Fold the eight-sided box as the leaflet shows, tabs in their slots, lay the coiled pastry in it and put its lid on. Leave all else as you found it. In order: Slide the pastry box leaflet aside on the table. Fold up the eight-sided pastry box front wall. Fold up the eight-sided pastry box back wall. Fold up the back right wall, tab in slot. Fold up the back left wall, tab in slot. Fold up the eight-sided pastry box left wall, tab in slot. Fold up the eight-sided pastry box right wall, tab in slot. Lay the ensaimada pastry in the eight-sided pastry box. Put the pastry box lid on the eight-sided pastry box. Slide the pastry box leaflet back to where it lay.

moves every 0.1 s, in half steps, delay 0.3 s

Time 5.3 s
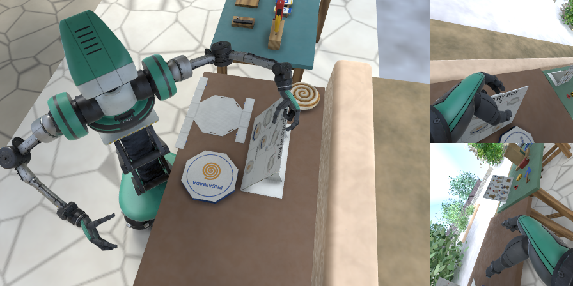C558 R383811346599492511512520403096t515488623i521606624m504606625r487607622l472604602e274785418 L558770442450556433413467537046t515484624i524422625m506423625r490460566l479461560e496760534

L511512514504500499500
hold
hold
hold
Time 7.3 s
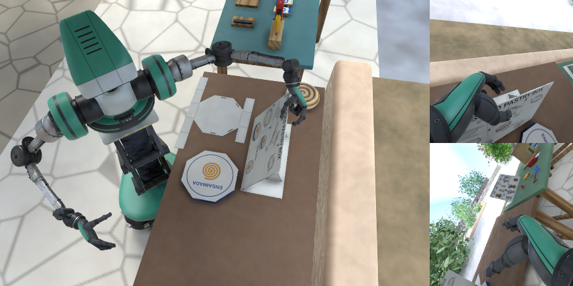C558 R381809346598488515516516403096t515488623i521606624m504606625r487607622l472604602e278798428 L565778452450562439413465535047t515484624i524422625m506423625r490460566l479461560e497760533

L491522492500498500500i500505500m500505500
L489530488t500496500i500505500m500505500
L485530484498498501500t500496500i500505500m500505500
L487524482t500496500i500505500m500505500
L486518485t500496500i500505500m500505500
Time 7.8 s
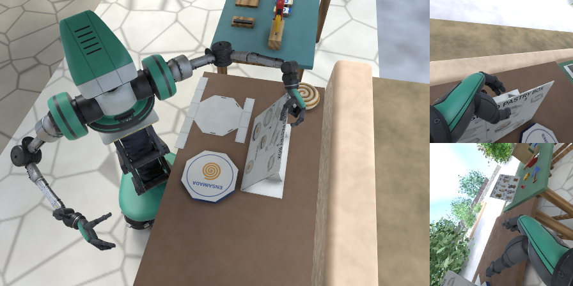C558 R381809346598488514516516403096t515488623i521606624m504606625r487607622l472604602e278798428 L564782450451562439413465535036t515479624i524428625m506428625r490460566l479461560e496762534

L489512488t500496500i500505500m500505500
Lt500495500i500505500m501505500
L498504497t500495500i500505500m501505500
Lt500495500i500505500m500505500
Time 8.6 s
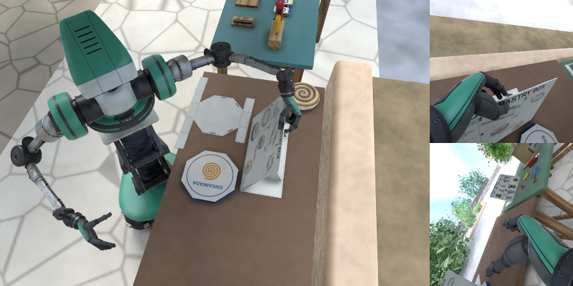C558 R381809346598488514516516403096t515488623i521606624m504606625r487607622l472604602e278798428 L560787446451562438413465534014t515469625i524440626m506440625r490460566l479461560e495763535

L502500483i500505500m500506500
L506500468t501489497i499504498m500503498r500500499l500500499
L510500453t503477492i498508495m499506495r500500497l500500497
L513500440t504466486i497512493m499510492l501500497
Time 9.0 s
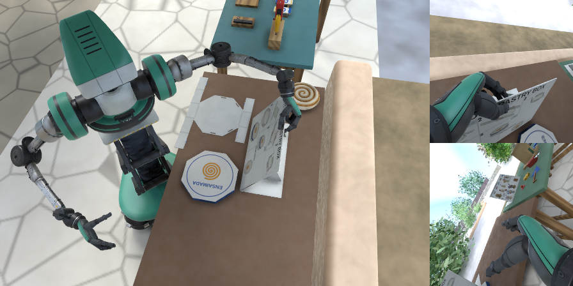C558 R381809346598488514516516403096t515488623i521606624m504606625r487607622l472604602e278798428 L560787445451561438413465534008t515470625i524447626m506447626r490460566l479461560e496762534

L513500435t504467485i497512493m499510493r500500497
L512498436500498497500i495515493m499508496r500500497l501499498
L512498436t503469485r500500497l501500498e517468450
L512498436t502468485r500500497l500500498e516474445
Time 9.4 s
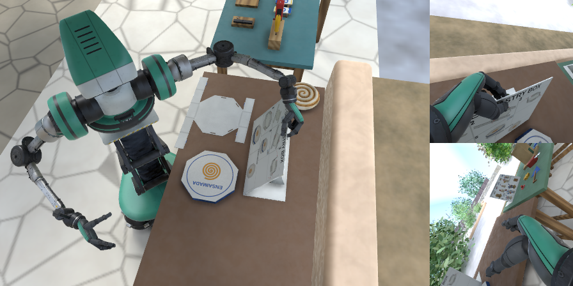C558 R381809346598488514516516403096t515488623i521606624m504606625r487607622l472604602e278798428 L562788435450561438413464535000t516464623i525450624m507453621r490459564l479461557e500753526

L512498436r500500497l500500498e514478439
L512496436
L511500439i492515492r500500497l500499498
L511498439
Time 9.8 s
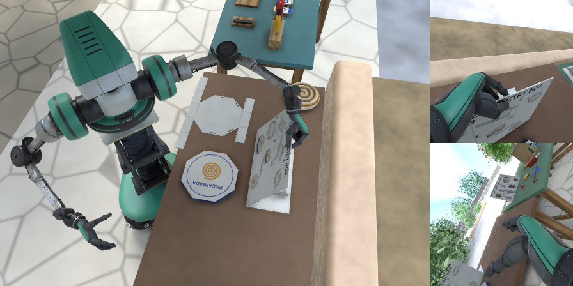C558 R381809346598488514516516403096t515488623i521606624m504606625r487607622l472604602e278798428 L565788421451562439413465535000t517465624i527451624m503455621r490459561l479460555e503747513

L511498442
L509498456t501469485i495517491m502507495r500499497l500499498
L505498474
L503498490
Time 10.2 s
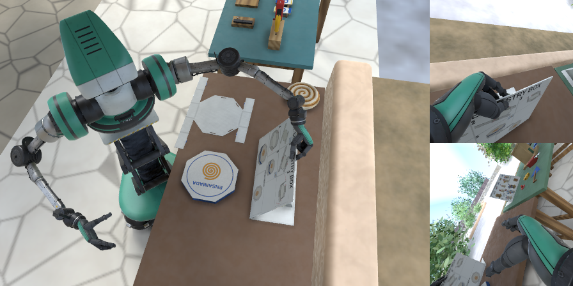C558 R381809346598488514516516403096t515488623i521606624m504606625r487607622l472604602e278798428 L568787407451561438413465535000t517464624i523449625m503454621r490458559l479459553e505745499

hold
hold
hold
Lt499469485m501506496r500500498
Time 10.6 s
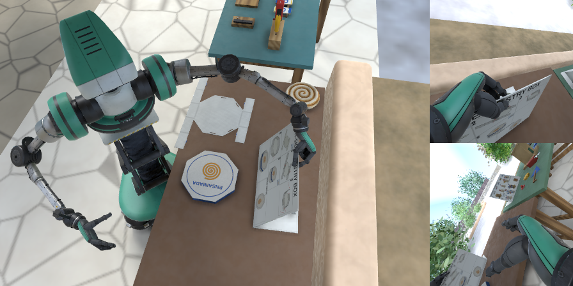C558 R381809346598488514516516403096t515488623i521606624m504606625r487607622l472604602e278798428 L569787402451562438413465534000t517464624i524450624m504455621r490456558l478459551e505745494

hold
hold
L501498502i494517491m502508495
hold
hold
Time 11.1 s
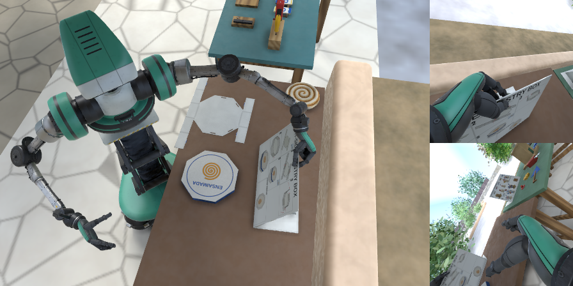C558 R381809346598488514516516403096t515488623i521606624m504606625r487607622l472604602e278798428 L569787402451562438413465534000t517464624i524450624m503455621r490456557l478459551e505745495

Lt498469485i494518490m501507496
Lt498476490i495514493m501505497
L501498502t499492497i498505498m500502499r500500499
L501496502t500501500i500499500m500499500r500500501
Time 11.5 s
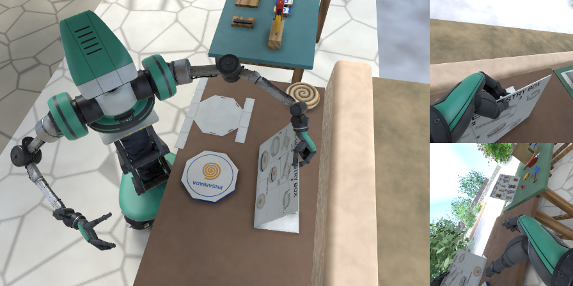C558 R381809346598488514516516403096t515488623i521606624m504606625r487607622l472604602e278798428 L569787402451562438413465534000t517464624i524450624m504455621r490456557l478459551e505745495

L501496502i499498500r500500501
L501496502t500501500i500498500m500498500
L503494508t500501500i500498500m500498500
L505490514500498500500t499505500i501493500m499492501r500501501l500501501
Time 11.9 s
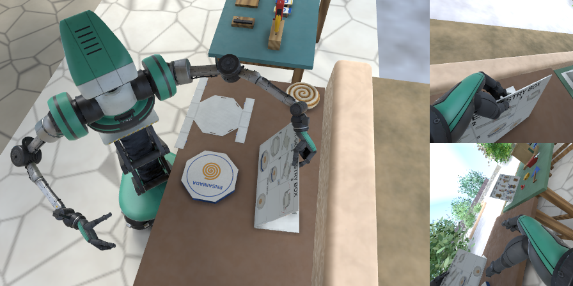C558 R381809346598488514516516403096t515488623i521606624m504606625r487607622l472604602e278798428 L569787403452562438412465534001t517466624i525448625m505453621r490456557l478459551e505745495

L511484524t499510500i500485500m499484503r500503503l501502503
L514478532500496500500t499514500i500481500m500478503r500501505l500502505
R501502502 L515476536t499515500i500481500m501478502r500503505l500501503
R504504505500498503500 L513478530500498497500t499509500i499488500m502485501r500502504l500500502
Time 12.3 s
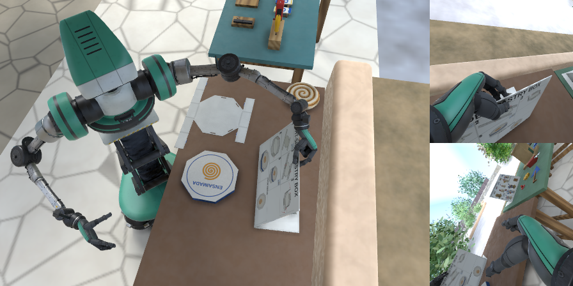C558 R381809346598488515516516403096t515488623i521606624m504606625r487607622l472604602e278798428 L570785405452562438412466533013t516471624i525441625m504445623r490457559l478460552e505744496

R512516519494498509500 L508488507500498487500r500501503l500500502
R524530535488498517500e492488499 L497494480500500477500r500500502
R536538555480498523500e489484498 L483486458495506464500
R546536568473496528500e492490503 L470476447491510452500r500500501l501500502
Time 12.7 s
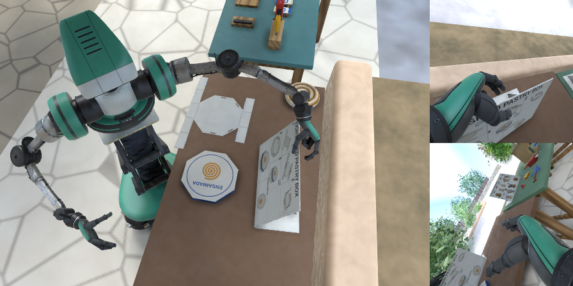C558 R383811348598492515517515403096t515488623i521606624m504606625r487607622l472604602e278798428 L573781411456564437410469531046t515484624i524423625m506423625r490460564l478461556e504743501

R548532574472498529500e497500512 L461462452486512448500
R546526571470498527500e501506514 L455452464482514446500
R541520564470498527500 L450452477482516446500l500500501
R539516556470500527500 L444454489482518446500
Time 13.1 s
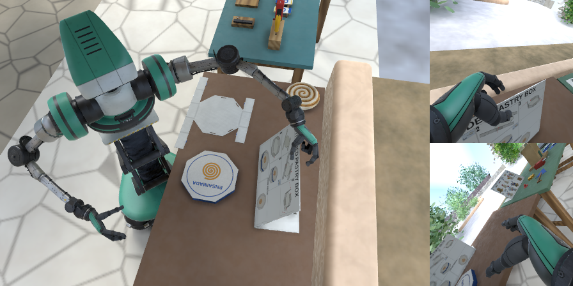C558 R392820361598513516516501401096t515488623i521606624m504606625r487607622l472604602e277796429 L569776400474571435407501538047t515485624i524422625m506423625r490460566l479461558e504741507

R539514548472502529500 L438466504482520446500
R542510543472502529500e507502472 L434484515485520446500
R546508535471502532500 L430514523490518450500
R549508528472502533500 L429544529495516454500
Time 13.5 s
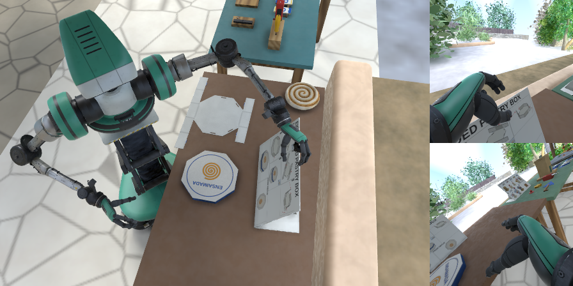C558 R400825374592537511518483403096t515488623i521606624m504606625r487607622l472604602e278798430 L558767398495569427422543546047t515485624i524422625m506423625r490460566l479461559e502745519

R548508521477498532500 L435568524500514463500
R548508517481494532500 L440588513504510472500
R545506514486492528500 L443598498508508481500
R545502514491490524500 L444598485509506488500
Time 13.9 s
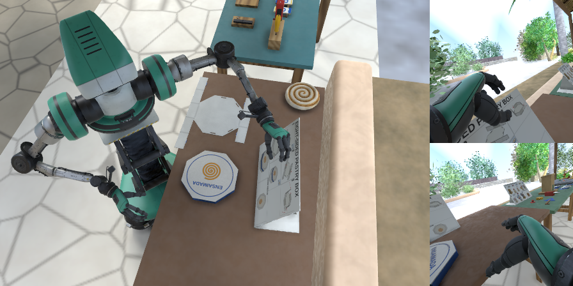C558 R411828380581558501523469408096t515488623i521606624m504606625r487607622l472604602e283800419 L543774403508565424447567552047t515485624i524422625m506423625r490460566l479461559e498762531

R542498513491488522500 L441594475511506492500
R542496513492486519500 L436588465511508494500e488568477
R541494514492484516500 L433582461512508496500
R541492514494484515500e542502463 L426574455513508498500
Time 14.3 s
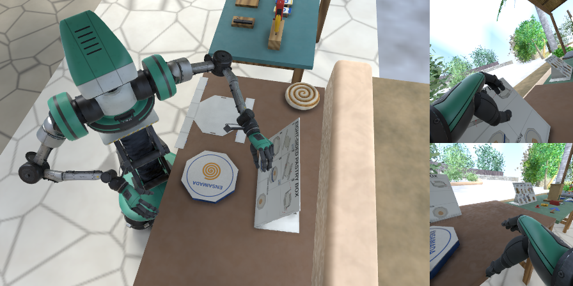C558 R420829383568573500536466413096t515488623i521606624m504606625r487607622l472604602e293804409 L530795400512568428458569559047t515485624i524422625m506423625r490460566l479461559e494778531

R539492516495484514500 L422566453513510498500
R538490514494484512500 L420560450510512497500
R538488517493482510500 L417556450510512497500
R536486518493482510500 L413550451512512496500
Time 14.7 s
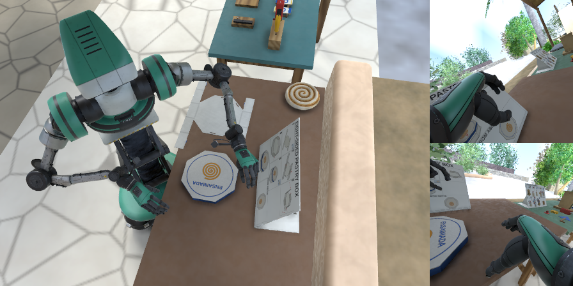C558 R428828386559581504550467420096t515488623i521606624m504606625r487607622l472604602e302805402 L514811391509574434464564567047t515485624i524422625m506423625r490460566l479461559e492790523

R534486515493484510500 L412542453514514495500
R531486514494484509500 L418536457511514494500
R522490513496488508500 L438526467506510495500
R514494509496492505500 L459514478505506496500
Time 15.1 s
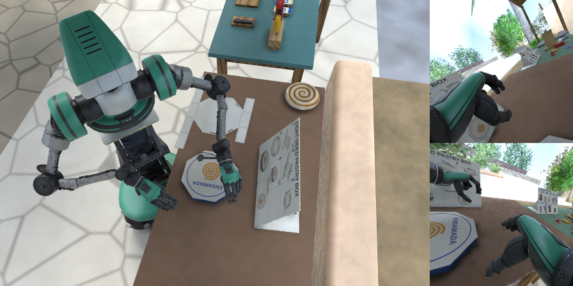C558 R436826390552585506562468429096t515488623i521606624m504606625r487607622l472604602e311805396 L495823380506580440473559576047t515485624i524422625m506423625r490460566l479461559e490799512

R506496505 L481506492
L494502499500502500500
hold
hold
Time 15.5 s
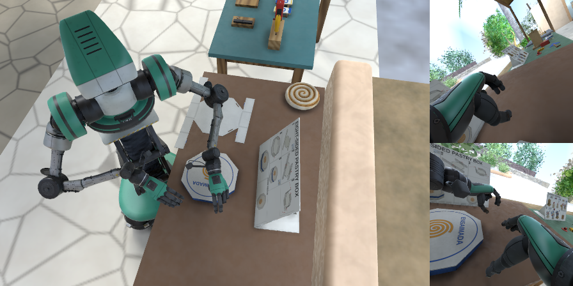C558 R440825392547588507568469434096t515488623i521606624m504606625r487607622l472604602e316804394 L486827375505582443478556580047t515485624i524422625m506423625r490460566l479461559e488803506

L500498500
Lt500503501i499496502m500504499
Lt500511501i497487502m499520488
Lt500520500i495478500m499528472
Lt500523498i494478497m500528457
Lt500518498i494485497m501514463
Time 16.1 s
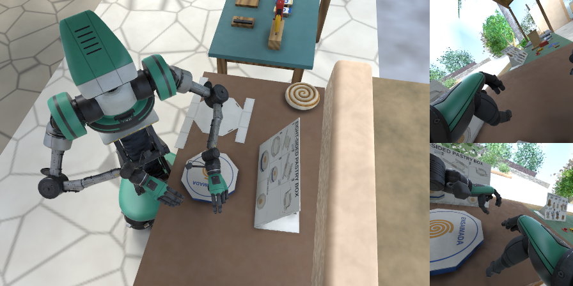C558 R439825392548588507568469434096t515488623i521606624m504606625r487607622l472604602e316805394 L485827375505582443479557580049t515486625i524419626m506425624r490460566l479461559e488803506

Lm501505478
Lm501501492
Lm500500497
hold
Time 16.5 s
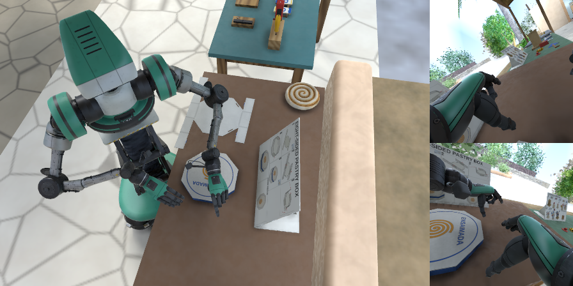C558 R439825392548588507568469434096t515488623i521606624m504606625r487607622l472604602e316805394 L486827375505582443479557580070t515511623i517395624m506456579r490460566l479461559e488803506

Ri499500500m500493500r500499500
Ri497500500m500467494r500480501l501492504
Ri495500500m501444473r501448487l503463506
Ri495500500m502448456r502437457l507439486
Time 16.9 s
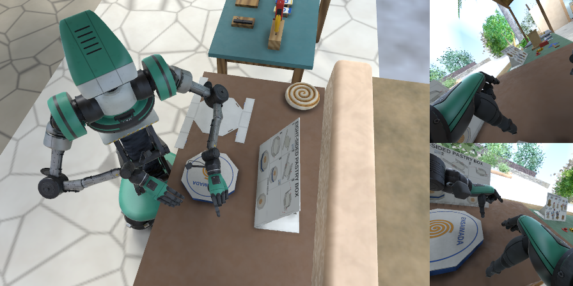C558 R439825392548588507568469434096t515488623i521606624m504605625r487607622l472604602e316805394 L486827375505582443479557580072t515512623i515394624m506456574r490460566l479461559e488803506

Rm502471460r502457447l506445457
Rm501491477r502485460l505472453
Rm501497492r501498486l501496471
Rm500500495r500500498l500501491
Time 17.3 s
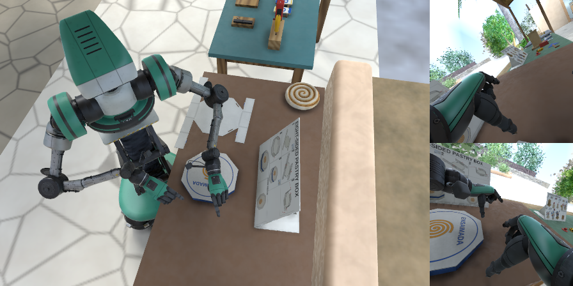C558 R439825392548588507568469434072t515488623i516605624m506545585r489541584l478543590e316805394 L486827375505582443479557580072t515512623i515394624m506456574r490460566l479461559e488803506

Rr500500498l500501497
Rm500501497r500500498
Rr500500498l500500499
Rr500500498 B500500502
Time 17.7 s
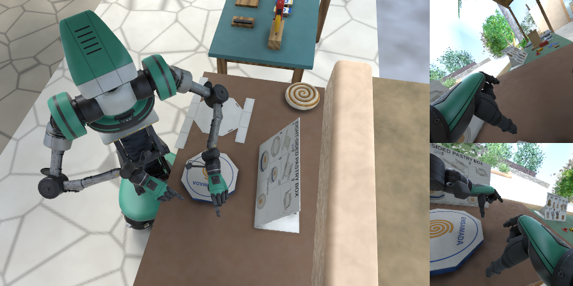C558 R439825392548588507568469434072t515488623i515605624m506544575r490540569l479539560e316805394 L486827375505582443479557580072t515512623i515394624m506456574r490460566l479461559e488803506

B498501508
B495503518
B493505530
B490506541
B487508550
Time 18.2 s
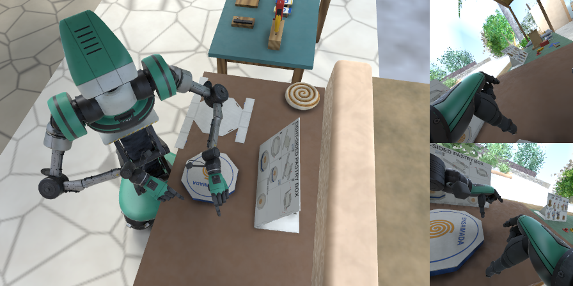C558 R441825393548588508569469435072t515488623i515605624m506544574r490540567l479539560e318805393 L487827377506582443477556579072t515512623i515394624m506456574r490460566l479461559e487803511

B486509558
B484510565
B482510572
B481511576
